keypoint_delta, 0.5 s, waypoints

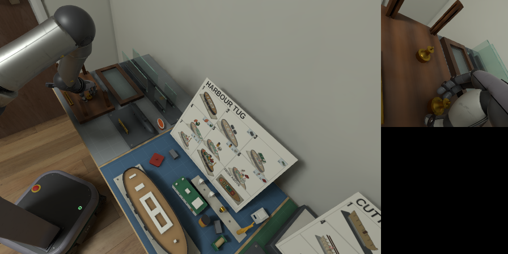R -355 726 657, 0 100 0, 26 0 97, 34, tips 13 16 105, 20 63 106, 5 62 105, -9 34 55. Base. Camera 1565, 12 80 59, 99 -15 0

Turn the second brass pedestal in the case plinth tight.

R501499499535501498465501503t500500500i500500500m500500500r500500500 B500500500
